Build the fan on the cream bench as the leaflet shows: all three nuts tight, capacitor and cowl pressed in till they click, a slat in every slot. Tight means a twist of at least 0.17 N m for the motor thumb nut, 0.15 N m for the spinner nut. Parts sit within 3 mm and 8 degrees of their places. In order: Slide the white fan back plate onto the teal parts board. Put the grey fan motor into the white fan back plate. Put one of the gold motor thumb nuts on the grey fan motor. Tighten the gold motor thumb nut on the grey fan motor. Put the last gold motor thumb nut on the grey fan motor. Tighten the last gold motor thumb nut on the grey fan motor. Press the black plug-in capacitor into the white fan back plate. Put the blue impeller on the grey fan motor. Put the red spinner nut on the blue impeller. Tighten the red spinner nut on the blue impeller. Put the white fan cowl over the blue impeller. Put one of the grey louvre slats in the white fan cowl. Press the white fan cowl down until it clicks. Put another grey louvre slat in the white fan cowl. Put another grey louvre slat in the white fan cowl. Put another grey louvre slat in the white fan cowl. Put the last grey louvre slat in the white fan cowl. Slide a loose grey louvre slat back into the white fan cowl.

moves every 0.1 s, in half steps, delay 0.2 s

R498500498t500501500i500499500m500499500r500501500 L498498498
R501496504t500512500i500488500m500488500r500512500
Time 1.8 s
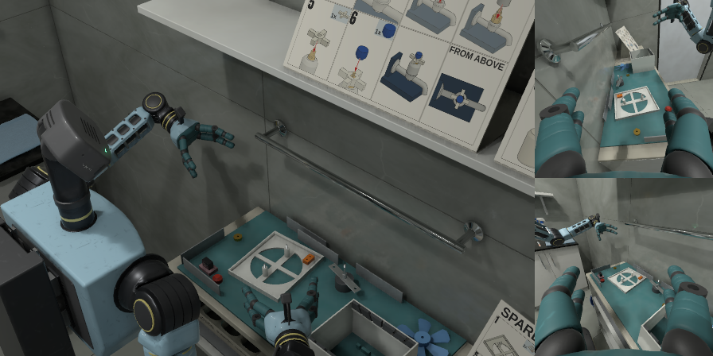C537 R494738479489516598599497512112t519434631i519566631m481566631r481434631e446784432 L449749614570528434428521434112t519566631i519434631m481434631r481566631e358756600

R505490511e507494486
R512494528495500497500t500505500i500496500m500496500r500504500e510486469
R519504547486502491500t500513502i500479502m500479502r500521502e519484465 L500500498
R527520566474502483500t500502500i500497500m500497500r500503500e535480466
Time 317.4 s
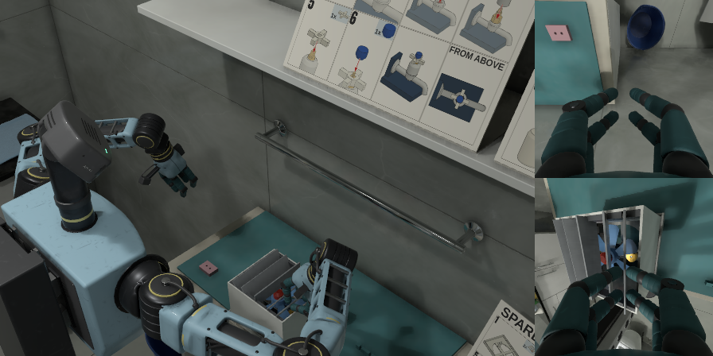C537 R502777513465587536561550438006t518489630i519512629m481512631r481490631e500722419 L429768607524594523431500573014t519515631i519485631m481485631r481515631e342731607

Rt500498500i500502501
Rt500498500i500502501
Rm500501500
hold
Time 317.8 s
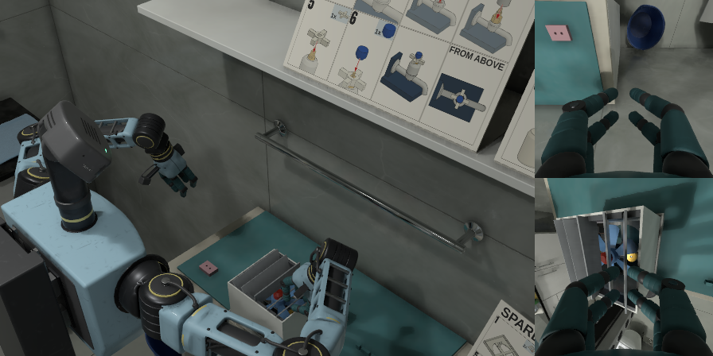C537 R502777513465587536561550438012t518486631i519514631m481514631r481486631e500722419 L429768607524594523431500573014t519515631i519485631m481485631r481515631e342731607

R499492496
R504482491
R515468484499502496500
R528458477495504489500
R543456474490510474500
R561464470485516458500
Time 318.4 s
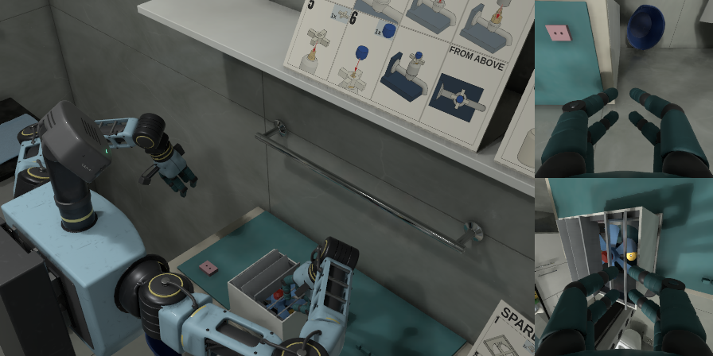C537 R503774511466587536561549438012t518486631i519514631m481514631r481486631e499721418 L429768607524594523431500573014t519515631i519485631m481485631r481515631e342731607

R575470469480522445500
R587472466478528437500
R595470467479532435500
R603466465480534439500
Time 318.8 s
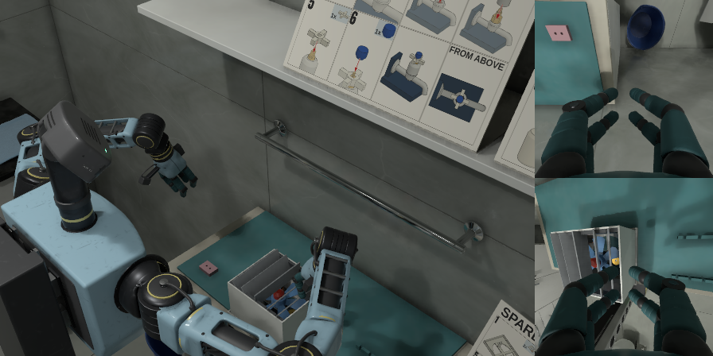C537 R514769506490595530564529429012t518485631i519514631m481514631r481486631e498720416 L429768607524594523431500573014t519515631i519485631m481485631r481515631e342731607

R603466467485532450500
R596470471490526463500
R579476478494520475500
R558484483497512484500
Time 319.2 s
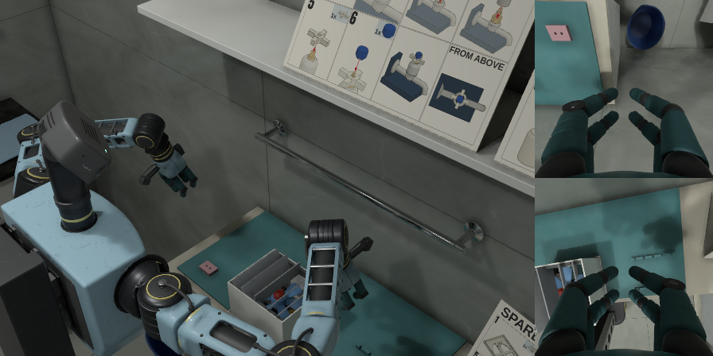C537 R531763501525595519555502417012t518485631i519514631m481514631r481486631e499719417 L429768607524594523431500573014t519515631i519485631m481485631r481515631e342731607

R537488490498508490500
hold
hold
hold
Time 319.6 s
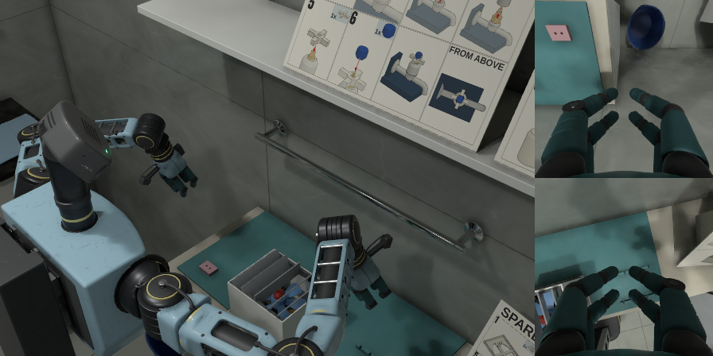C537 R541761498534593515549496413012t518485631i519514631m481514631r481486631e499719417 L430768607524594523431500573014t519515631i519485631m481485631r481515631e342731607

hold
hold
hold
hold
